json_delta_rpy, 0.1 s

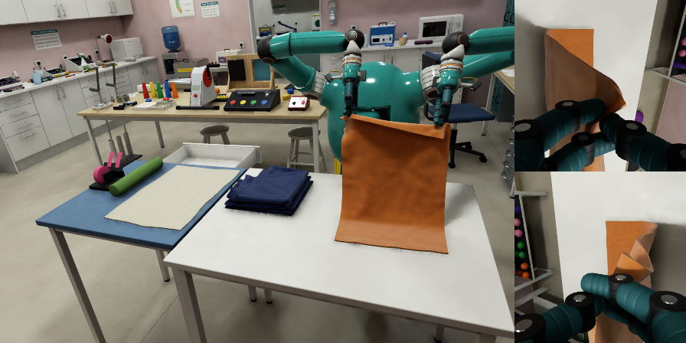R 466 -29 1156, 53 3 -85, -85 -3 -53, 0, tips 0 0 143, 12 -5 141, -12 9 146. L 470 231 1129, 53 -11 -84, 84 2 54, 0, tips 0 8 144, 12 -4 146, -12 8 142. Base. Camera 1569 128 1476, -83 -37 -41, -36 93 -10

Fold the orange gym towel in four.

{"right": {"position": {"x": -10.4, "y": -0.5, "z": -7.9}, "rotation": {"roll": 0.1, "pitch": 1.6, "yaw": -0.2}}, "left": {"position": {"x": -10.3, "y": -0.6, "z": -7.8}, "rotation": {"roll": -0.7, "pitch": 1.7, "yaw": -0.1}}}
